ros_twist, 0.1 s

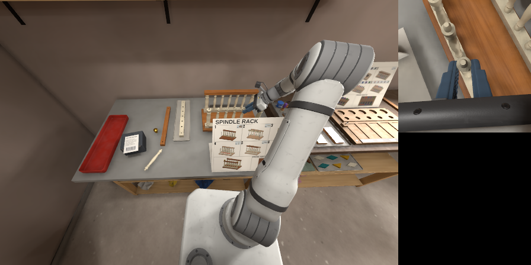R 604 -68 174, 14 58 -80, 97 -24 0, 16. Base. Camera -1 156 706, 62 5 -79, 8 -100 0

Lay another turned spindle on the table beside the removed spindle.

twist: {linear: {x: 0.002, y: 0.000, z: 0.146}, angular: {x: 0.00, y: 0.00, z: 0.00}}
gripper: {position: 0.000}
cmd_vel: {linear: {x: 0.000, y: 0.000}, angular: {z: 0.00}}
